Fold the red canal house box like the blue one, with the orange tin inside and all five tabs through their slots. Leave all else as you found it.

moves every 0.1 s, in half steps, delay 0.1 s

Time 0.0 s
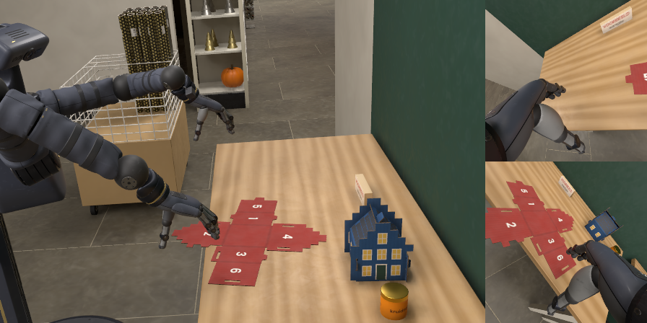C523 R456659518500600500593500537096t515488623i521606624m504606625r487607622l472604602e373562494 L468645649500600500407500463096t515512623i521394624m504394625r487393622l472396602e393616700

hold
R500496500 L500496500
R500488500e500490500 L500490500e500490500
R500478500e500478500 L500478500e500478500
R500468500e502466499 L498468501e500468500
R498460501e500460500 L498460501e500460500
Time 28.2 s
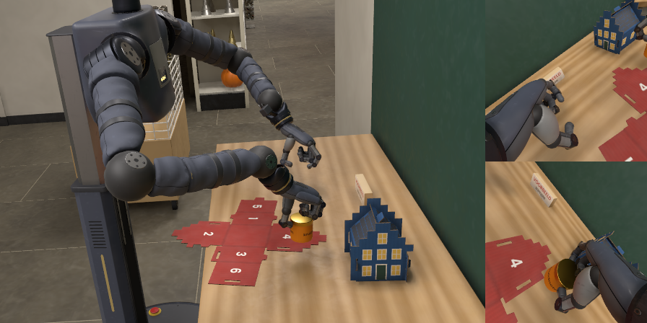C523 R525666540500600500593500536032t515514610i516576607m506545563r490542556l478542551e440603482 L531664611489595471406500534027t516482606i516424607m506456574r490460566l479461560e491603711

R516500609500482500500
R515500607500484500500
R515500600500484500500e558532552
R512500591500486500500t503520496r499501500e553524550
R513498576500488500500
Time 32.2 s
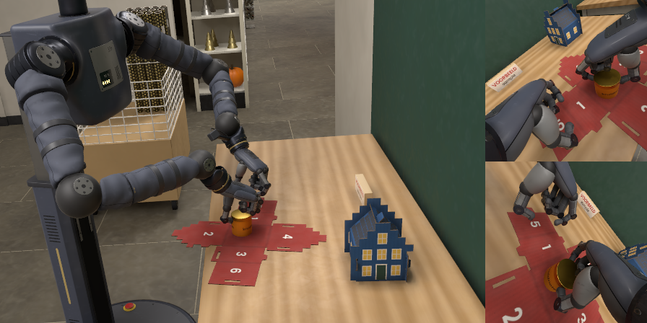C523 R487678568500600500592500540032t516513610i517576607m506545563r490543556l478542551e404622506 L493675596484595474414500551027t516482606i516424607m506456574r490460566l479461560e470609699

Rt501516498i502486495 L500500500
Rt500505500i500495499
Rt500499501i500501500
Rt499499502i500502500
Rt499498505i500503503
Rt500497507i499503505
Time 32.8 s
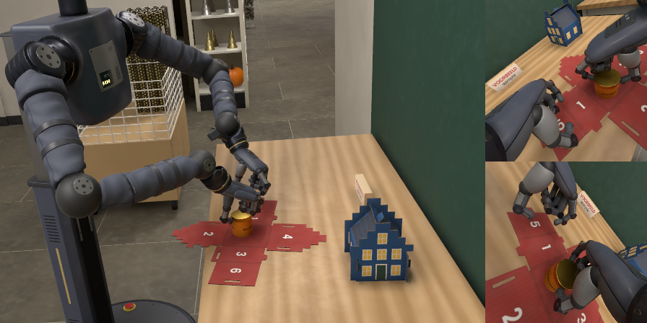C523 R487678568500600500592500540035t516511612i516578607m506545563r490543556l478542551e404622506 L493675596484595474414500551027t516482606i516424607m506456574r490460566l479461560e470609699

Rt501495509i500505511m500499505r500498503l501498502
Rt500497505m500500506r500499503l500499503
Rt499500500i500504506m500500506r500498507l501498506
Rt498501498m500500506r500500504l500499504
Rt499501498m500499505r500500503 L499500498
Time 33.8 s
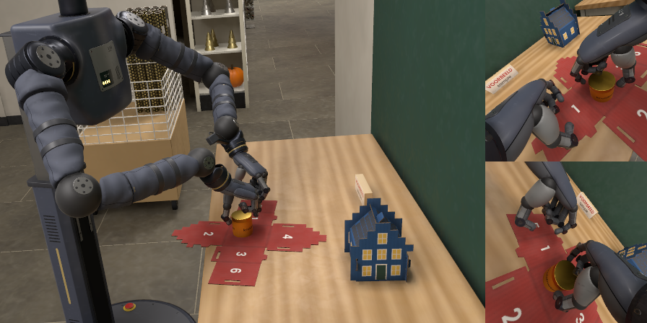C523 R487676568501600501592499539042t515507618i515586619m506543574r490541564l478539558e403622505 L492677591484595474414500551027t516482606i516424607m506456574r490460566l479461560e471612695

R434478505521526476500r500499501 L494520483
R410496509525530473500 L496514493
R399510509526532472500e348528514
R398518509526532472500e349514522
R400520511525530473500e355504534
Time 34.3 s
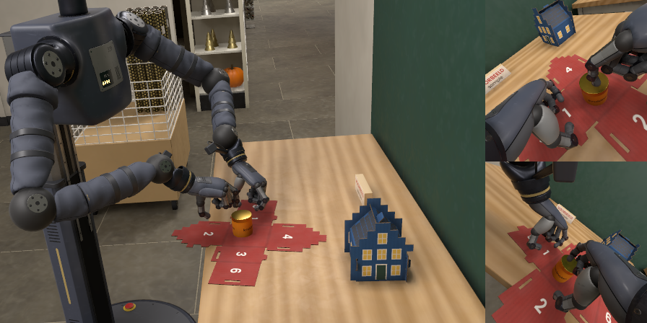C523 R471671569524596517595473514042t515507618i515586619m506544574r490540566l479539559e375627504 L491681586484595474414500551027t516482606i516424607m506456574r490460566l479461560e471615690

R407518513523528473500e361502551
R413516513521526476500e356504581
R422514512522524478500e352502618
R437518509517520482500e374498632
R453522505510514486500e409494624
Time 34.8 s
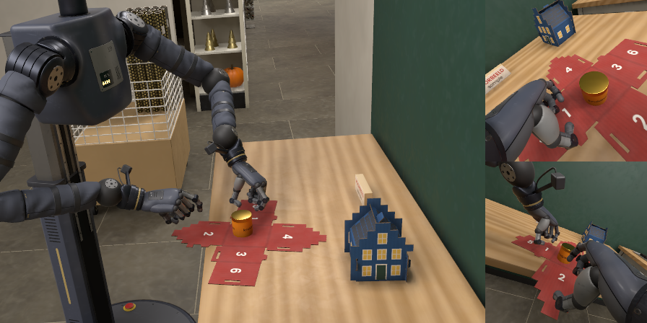C523 R449674572551582528586452483042t515507618i515586619m506544574r490540566l479539559e337628521 L491681586484595474414500551027t516482606i516424607m506456574r490460566l479461560e471614690

R463524504509514490500e442490590
R470526504510514492500e475492532
R482530502511512488500e509502484
R494526500509508489500e520508472
R500512500e514506485
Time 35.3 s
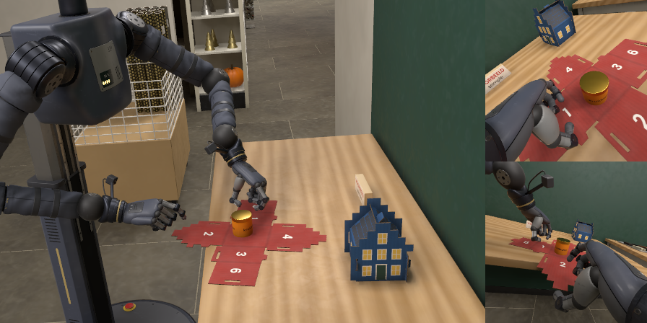C523 R440680573562573528578446467042t515507618i515586619m506544574r490540566l479539559e324627537 L491681586484595474414500551027t516482606i516424607m506456574r490460566l479461560e471614690

R500502500502502499500
hold
hold
R500506500t500505494i500493489 L500504500
R502514499t501511490i500490491 L500512500500502500500
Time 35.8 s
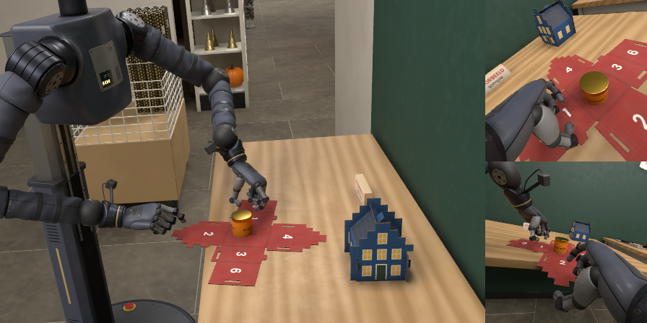C523 R439682573565571528576445464042t515507618i515586619m506544574r490540566l479539559e326627535 L491681586484595474414500551027t516482606i516424607m506456574r490460566l479461560e471614690

R503518501t500507499i500495500m500500499r500500499 L500518500
R504520501t500499498i500500497m501500500r500500501 L500520500
R504522501t501500495i501499495m500500501 L500520500
R506520498t501501493i501500493m500500501r500500501 L500518500
R509512497t501503495i501498498 L500516500
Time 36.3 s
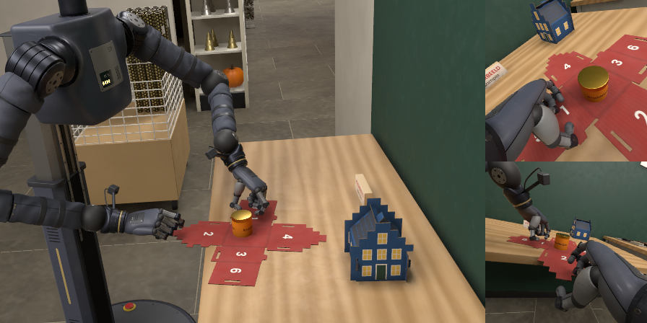C523 R440687573565571528576445464031t515514611i516577610m507543574r490540566l479539559e329629534 L491685586484595474415500552027t516482606i516424607m506456574r490460566l479461560e470616689

R512506498t500504498i500498500 L500514500
R511502501t500506499i501493498m500500498r500500498l500500499 L501510502
R508500499t500501500i500499500m500500499r500500499l500500501 L501506502
Rt500503499i500497499l500499500
R502500499t500499500i499502501m500500501r500500501l500500501 L500502500
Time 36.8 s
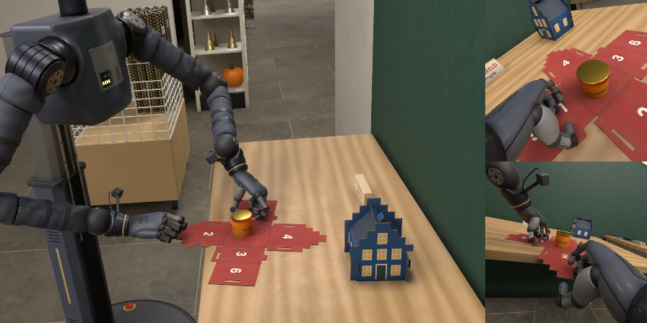C523 R443689573565571528576445464022t516521606i517572606m506544574r490540565l479539559e331631534 L491688586484595474415500552027t516482606i516424607m506456574r490460566l479461560e469618688

hold
hold
R506500498t501503500i501496500
R512502498
R512504498i501495500 Li499499500
R510504499t500503500i500495500
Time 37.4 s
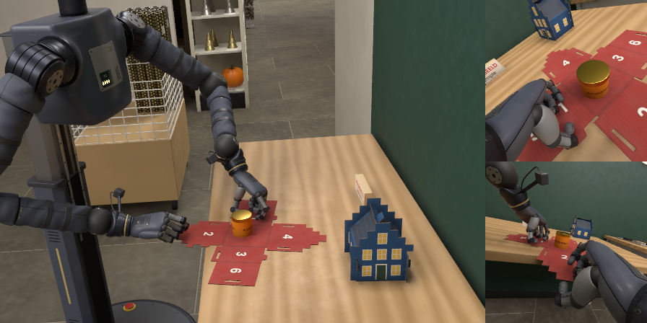C523 R444689572565571528576445464020t517522606i517571607m506544574r490540566l478539560e332632535 L491689586484595474415500552027t516482606i516424607m506456574r490460566l479461560e469618688

R506500500t500503500
R503494501501500502500i500496500
R501482502501500508500t501503500i501496500 Lt500500501
R499470503502500512500t501503500i501496500
R501466502502500512500t501503500i501495500
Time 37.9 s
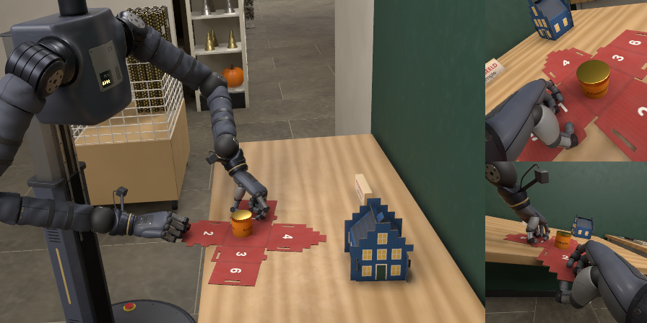C523 R446687572562573529578448464012t517527606i518564607m506544574r490540566l478539560e329631540 L491688586484595474415500552027t516482606i516424607m506456574r490460566l479461560e469618688

R504466499501502510500t500504500i500496500e473494568
R506468498501502508500t500501500i500496500e488494521
R510464499501500508500t500498500i500496500e506496462 Li500501500
R514456497503498508500i500495500e520498423 Lt499500500
R518452496503498509500i500495500e534500413
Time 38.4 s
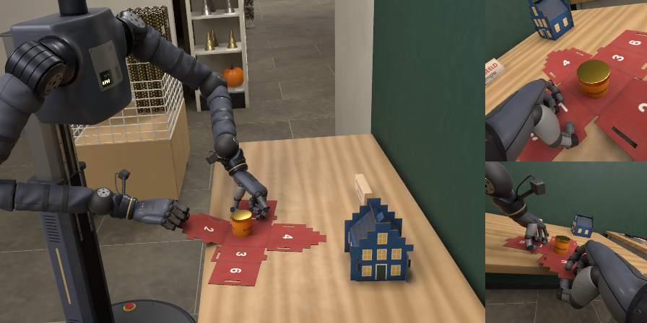C523 R447678572556577529581455463007t517529606i518559608m506544574r490540566l478539560e326630545 L491688587484595474415500552027t517482607i516424607m506456574r490460566l479461560e469617688

R522450497501500510500i501495500e543502420
R530452496501500510500i501495500e551506432
R536454494503500509500t500505498i500498498m500500499r500500499l501500499e558508442
R542456492504500511500t501510496i501494495m500500497r500500497l501500497
R547460490503500514500t501515494i502491492
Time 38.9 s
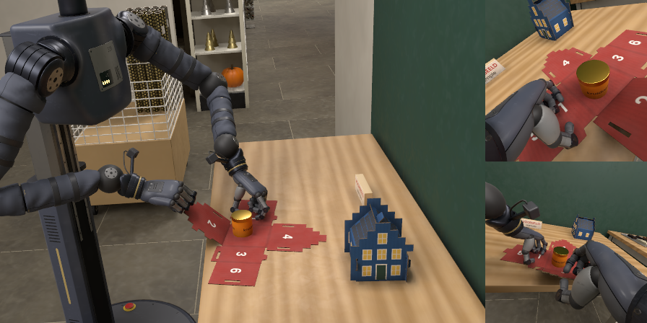C523 R453666571549581531585463462005t517528606i519552607m506543574r490540566l478539560e338631526 L491688586484595474415500552027t516482606i516424607m506456574r490460566l479461560e469618688

R547466490503500516500t501512495i502491494m500500497r500500497l501500497
R543474490503500514500t501513495i502489495m500500497r500500497l501500498 Lt499501500
R537482492502500512500t502513494i502489494m500500497l501500498
R531490492501500510500m500500497r500500497l500500498 Li500499500
R523498494503500508500t502513492m500500497l500500498
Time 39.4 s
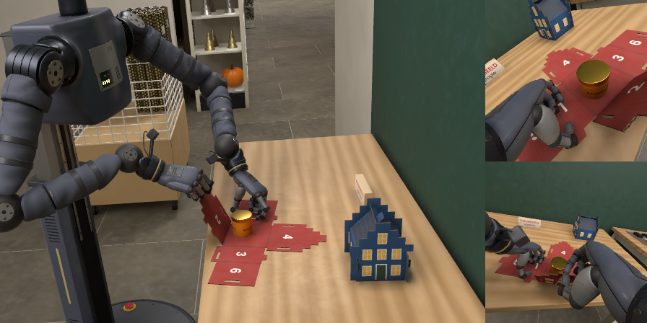C523 R464657569539586533589474462000t518535606i520549606m506545571r490540561l479539556e357634518 L491688586484595474415500552026t516482606i516424607m506456574r490460566l479461560e468618688

R514506497502502506500m500500497r500501497l500500498
R508510497i502489492m500500497r500501497l500501498 L501494502
L502478506501498497500
Rm500500497r500501498l500501498 L510474522507492496500t501500500i500501500e506486517
L517484549515482495500e502486525
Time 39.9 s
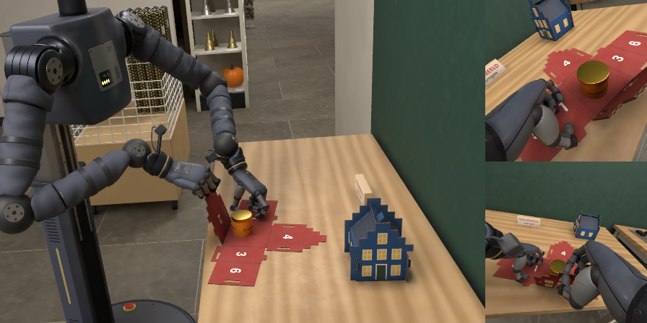C523 R467656569536587534590478462000t518535606i520549606m506546566r490541557l479540552e362635517 L491686588485596475414500551028t515483606i516424607m506456574r490460566l479461560e469616690

L523496568521474493500e495492529
Rm500500498r499502499l500501499 L525500580524472490500e493494530
L527500580524472490500e494494525
L524502572523474492500e496494520
L519508557519480494500
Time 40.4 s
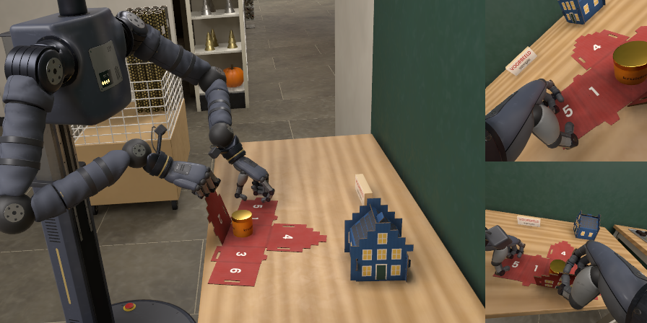C523 R467656569536587534590478462000t518535606i520549606m506546563r490543556l478542550e362635517 L497684608497600491404499529027t516482606i516424607m506456574r490460566l479461560e468614697

L516516541513486495500
L510522524508490497500
L506524511
L502516499
L501508497
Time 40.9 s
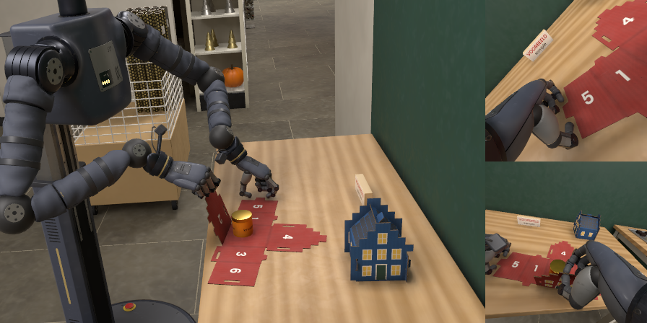C523 R467656569536587534590478462000t518535606i520549606m506546563r490543556l478542550e362635517 L500689616500600500402500519027t516482606i516424607m506456574r490460566l479461560e466616698

hold
hold
Lt500495500i500504501
hold
Li500505500
Li501505500
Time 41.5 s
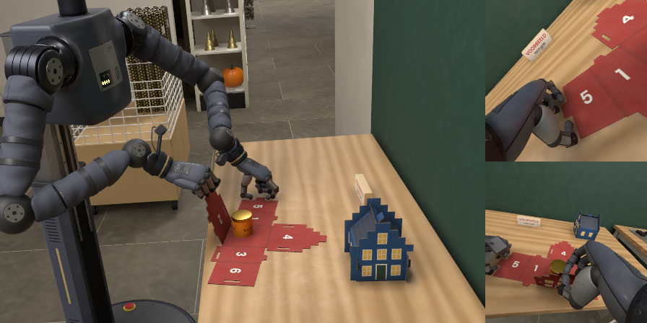C523 R467656569536587534590478462000t518535606i520549606m506546563r490543556l478542550e362635517 L500689616500600499402500520022t516479606i517427608m506456574r490460566l479461560e466616698

Li501505500
Lt501499500i501505500
L500502500t501497500i500499500
Lt501496500
Lt500496500
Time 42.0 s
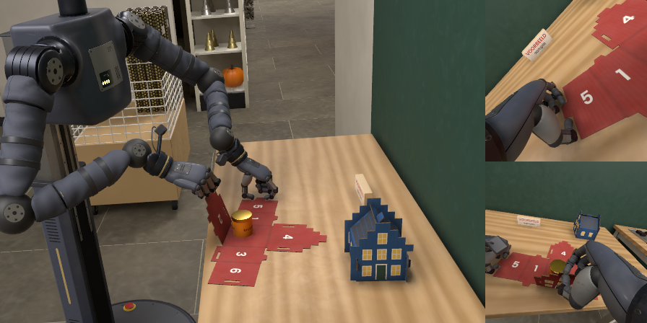C523 R467656569536587534590478462000t518535606i520549606m506546563r490543556l478542550e362635517 L500689616500600499402500519017t517475606i517431607m506456574r490460566l479461560e466616698

Lt500497500
Lt500497500
hold
Lt500498500
hold
Lt500501499i500502500
Lt500497498i500506498m500500498r500500498l500500498
Lt501493496i502510496m500500497r500500497l501500497
Lt501492496i502510496m500500497
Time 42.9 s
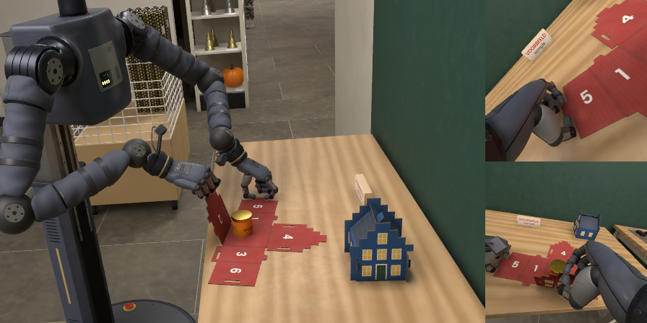C523 R467656569536587534590478462000t518535606i520549606m506546563r490543556l478542550e362635517 L500689616500600500402500520012t517470606i517431607m506456573r490460565l478461559e466616698

L502498499502500499500t500494498i501508498m500500497r500500497l501499497
L503490497502502499500t500499500i500504499m500500497r500500497
L502478495504502499500t500498501i500503500m500500497r500500497l500500498
L502464495508500497500t501496499i501504499m500500497r500500497l500500498
L501466496t500501503i500502503m500500506r500500505l500501504
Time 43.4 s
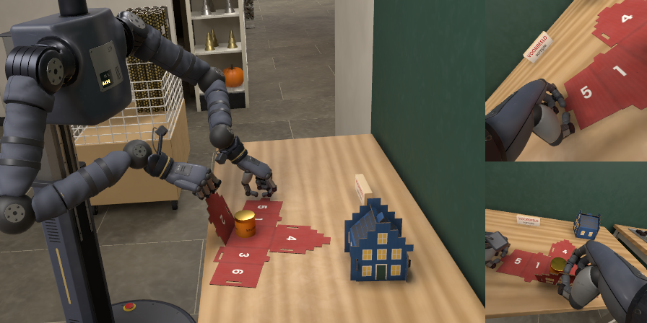C523 R468657568535587534590478462000t518535606i520549606m506545563r490543556l478542550e362635517 L500686615501600502402500520001t518464604i518439605m506456568r490460561l479460555e467615697

L501484497504500501500t500500503i500501503
Lt499500503i499502503
Lt499498501i500504501
R500500500500500500500 L500500500t500497500i501505500
Lt500496500i501505500
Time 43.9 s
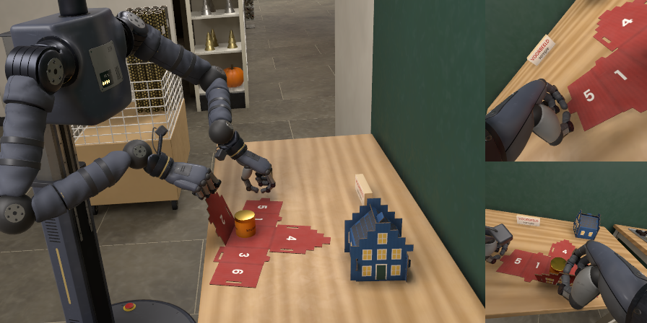C523 R467657568535587534590478462000t518535606i520549606m506545563r490543556l478542550e362635517 L500683615501600505402500520000t517462607i518443608m506457574r490460566l479461559e468614696

Li501505500
Lt500496500
Lt500497498i500504498m500500499r500500499
L499498496498502501500i500503497
L497494484494506502500t499507500i499494499
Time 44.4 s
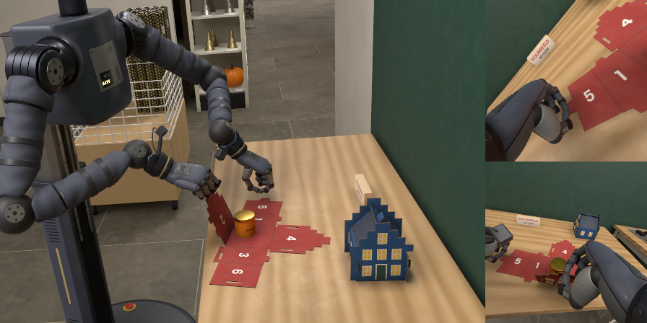C523 R467657568536587533590478462000t518535606i520549606m506545563r490543556l478542550e362635517 L500683615501600505402500520000t517459607i519447608m506456574r490460566l479461559e468614696

L493492467489512504500t499518501i498482500r500500501
L488496447482518508500t498522500i497476500m500500501
L486502433478524510500t499517501
L485506425474528511500t500510501e506502481
L484506423474528511500t501504500e509502478
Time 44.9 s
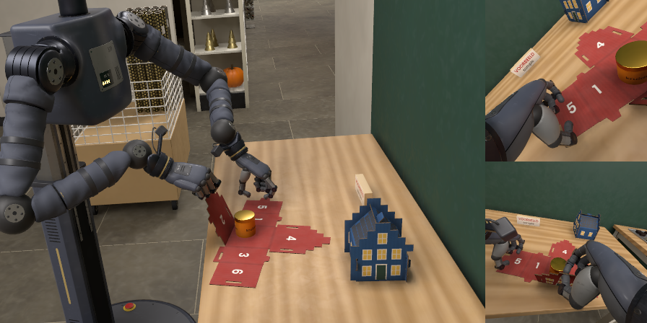C523 R467657568536587533590478462000t518535606i520549606m506545563r490543556l478542550e362635517 L497682602494599491407498536026t516481607i516424608m506456574r490460566l479461559e469615695

L486504429475526508500t500502499e507502477
L488510441479522507500
L492520458485516505500
L494528475491510503500
L499528490494504502500
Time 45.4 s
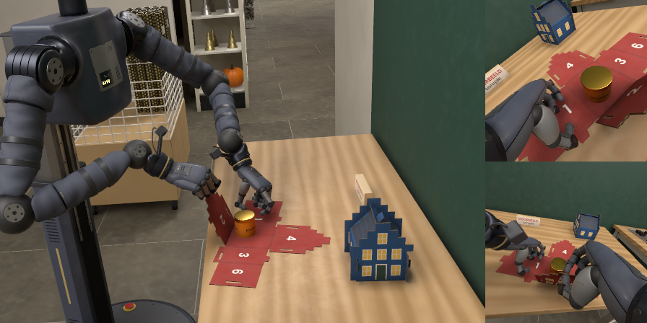C523 R467657568536587534590478462000t518535606i520549606m506545563r490543556l478542550e362635517 L494685585484596475416500554029t516484607i516423608m506456575r490460566l479461559e470616688

R502500499 L499520498
R508500499501500504500
R512498498502500506500 L501504502
R516498497503500508500
R518498496503500508500
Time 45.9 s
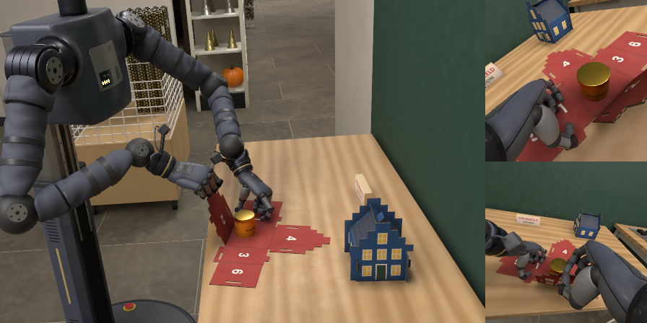C523 R469657568533588534590480462000t518535606i520549606m506545563r490543556l478542550e364635516 L494688585483595473416501555029t516483607i516423608m506456575r490460566l479461559e469618687

R516502497502500506500
R512504498501500504500
R508508497499500504500
L501498502
R502510499 L502486506502498499500
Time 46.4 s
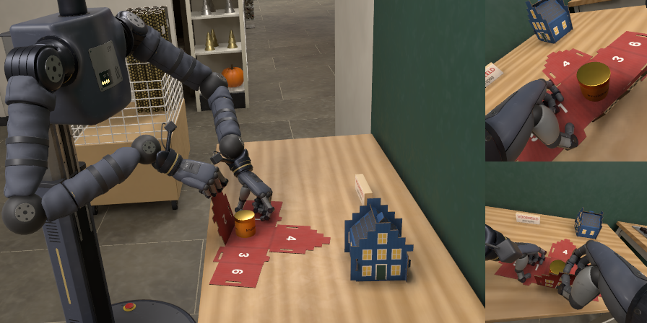C523 R472656568530589535591484462000t518535605i520549606m506545563r490543556l478542550e369635516 L494688585483595473416501555029t516483607i516423608m506456575r490460566l479461559e469617687

L508476516506494498500
L516480541513486494500
L524492564518478492500e497492528
L526500578523472492500e497492528
L529500579524470490500e496492525
